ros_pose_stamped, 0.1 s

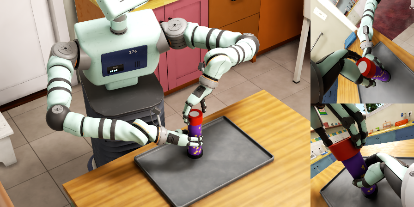R 567 133 90, -39 82 -42, 90 43 0, 40, tips 11 13 104, 17 64 105, 3 66 106. L 562 137 175, 1 2 -100, -39 92 2, 68, tips 13 1 105, 18 -79 105, 4 -80 105. Base. Camera 1823 -345 1270, -77 21 -61, 30 95 -6
right_pose: {position: {x: 0.5671, y: 0.1328, z: 0.0903}, orientation: {x: -0.451, y: -0.711, z: -0.286, w: 0.457}}
right_gripper: {position: 0.0397}
right_thumb: {thumb_x: 0.0113, thumb_y: 0.0125, thumb_z: 0.1038}
right_index: {index_x: 0.0175, index_y: 0.0640, index_z: 0.1051}
right_middle: {middle_x: 0.0033, middle_y: 0.0656, middle_z: 0.1058}
left_pose: {position: {x: 0.5619, y: 0.1366, z: 0.1754}, orientation: {x: -0.196, y: 0.980, z: 0.011, w: 0.007}}
left_gripper: {position: 0.0678}
left_thumb: {thumb_x: 0.0135, thumb_y: 0.0008, thumb_z: 0.1047}
left_index: {index_x: 0.0175, index_y: -0.0791, index_z: 0.1053}
left_middle: {middle_x: 0.0035, middle_y: -0.0800, middle_z: 0.1051}
base: {forward: 0.0000, left: 0.0000, turn_left: 0.000}

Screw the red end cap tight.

right_pose: {position: {x: 0.5665, y: 0.1328, z: 0.0903}, orientation: {x: -0.464, y: -0.703, z: -0.298, w: 0.449}}
right_gripper: {position: 0.0249}
right_thumb: {thumb_x: 0.0109, thumb_y: 0.0273, thumb_z: 0.1014}
right_index: {index_x: 0.0172, index_y: 0.0559, index_z: 0.1038}
right_middle: {middle_x: 0.0035, middle_y: 0.0589, middle_z: 0.1043}
left_pose: {position: {x: 0.5624, y: 0.1362, z: 0.1755}, orientation: {x: -0.324, y: 0.946, z: 0.009, w: 0.007}}
left_gripper: {position: 0.0673}
left_index: {index_x: 0.0176, index_y: -0.0789, index_z: 0.1053}
left_middle: {middle_x: 0.0033, middle_y: -0.0797, middle_z: 0.1050}
